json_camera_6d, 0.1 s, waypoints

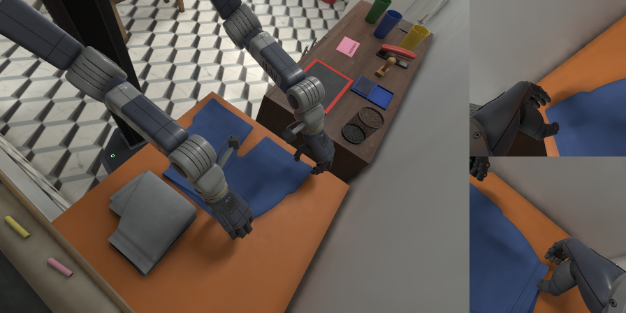R -6 154 568, -12 46 88, 78 59 -20, 46, tips 15 16 125, 21 77 125, 4 77 125, -12 78 122, -28 80 109. L 224 23 670, -12 46 88, -79 -59 20, 47, tips 15 -16 124, 21 -78 126, 4 -78 125, -12 -78 122, -27 -80 110. Camera 625, 12 -46 -88
{"right": {"position": [-0.006, 0.154, 0.568], "rotation": [0.611, -0.664, 0.432, 0.782, 0.590, -0.199], "gripper": 0.046, "thumb": [0.015, 0.016, 0.125], "index": [0.021, 0.077, 0.125], "middle": [0.004, 0.077, 0.125], "ring": [-0.012, 0.078, 0.122], "little": [-0.028, 0.080, 0.109]}, "left": {"position": [0.224, 0.023, 0.670], "rotation": [-0.606, 0.666, -0.435, -0.786, -0.587, 0.196], "gripper": 0.047, "thumb": [0.015, -0.016, 0.124], "index": [0.021, -0.078, 0.126], "middle": [0.004, -0.078, 0.125], "ring": [-0.012, -0.078, 0.122], "little": [-0.027, -0.080, 0.110]}}

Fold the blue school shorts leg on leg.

{"right": {"position": [-0.007, 0.160, 0.581], "rotation": [0.621, -0.655, 0.431, 0.774, 0.599, -0.204], "gripper": 0.046, "thumb": [0.015, 0.016, 0.125], "index": [0.021, 0.077, 0.125], "middle": [0.004, 0.077, 0.125], "ring": [-0.012, 0.079, 0.122], "little": [-0.028, 0.080, 0.109]}, "left": {"position": [0.222, 0.030, 0.681], "rotation": [-0.613, 0.661, -0.432, -0.781, -0.590, 0.204], "gripper": 0.047, "thumb": [0.015, -0.016, 0.125], "index": [0.021, -0.077, 0.125], "middle": [0.004, -0.078, 0.125], "ring": [-0.012, -0.079, 0.122], "little": [-0.027, -0.081, 0.109]}}
